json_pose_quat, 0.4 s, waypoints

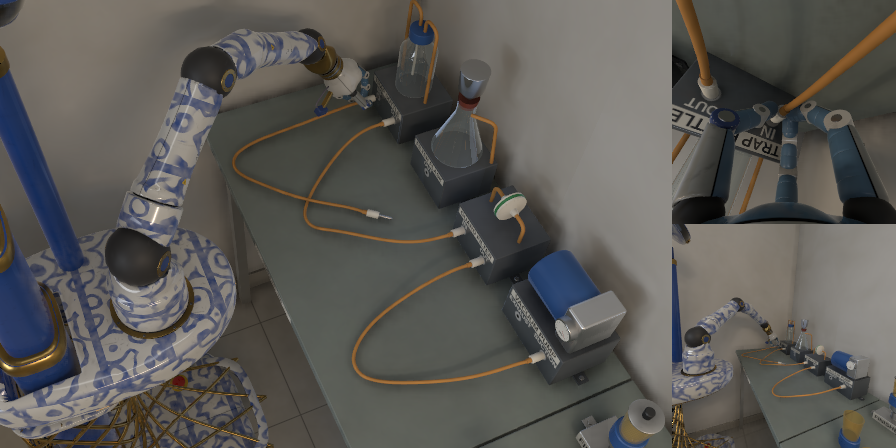R 667 337 55, 58 -1 -81, 3 100 0, 7, tips 0 -16 146, 9 6 142, 0 8 142. Base. Camera 15 -830 1440, 26 51 -82, 91 -41 4
{"arm": {"position": [0.667, 0.337, 0.055], "rotation": [0.304, 0.014, 0.952, -0.002], "gripper": 0.007, "thumb": [0.000, -0.016, 0.146], "index": [0.009, 0.006, 0.142], "middle": [0.000, 0.008, 0.142]}, "base": [0.000, 0.000, 0.000]}

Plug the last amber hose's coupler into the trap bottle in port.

{"arm": {"position": [0.691, 0.336, 0.057], "rotation": [0.328, 0.010, 0.945, 0.001], "gripper": 0.035, "thumb": [0.000, 0.019, 0.121], "index": [-0.024, -0.014, 0.110], "middle": [0.027, -0.015, 0.109]}}
